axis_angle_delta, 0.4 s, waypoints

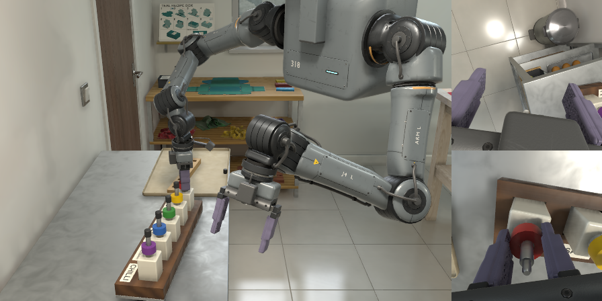R 293 -356 981, 0 0 -100, 40 92 0, 35. L 489 220 1142, 33 1 -94, 50 -85 17, 94. Camera 967 874 1640, -52 -77 -36, -82 57 -1

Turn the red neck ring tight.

right position: 0.1 0.0 0.0; rotation: -0.03 -0.03 -1.00 1.4; gripper: 5.1
left position: 0.0 0.0 0.0
